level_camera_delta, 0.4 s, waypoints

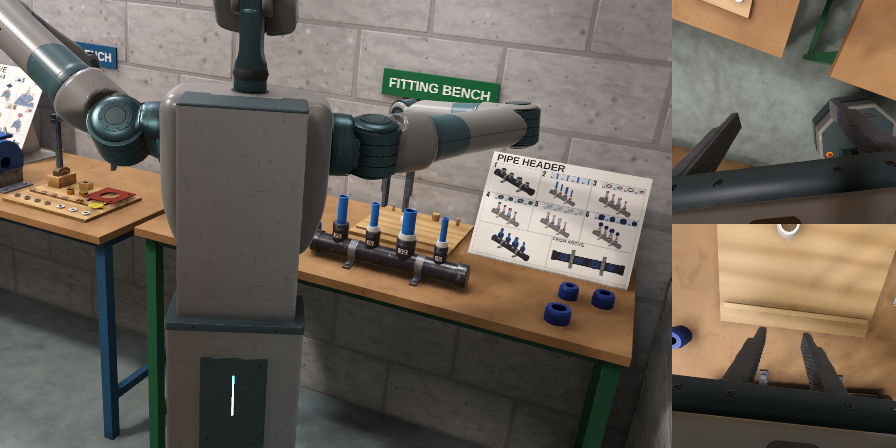R 213 603 1794, -1 100 -1, 89 0 -46, 51. L -620 539 1746, 0 100 0, 100 0 6, 128. Base. Camera 717, 3 35 94, 100 -8 0

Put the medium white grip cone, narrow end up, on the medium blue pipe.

R559564648501500499500 L500500500 B500500500
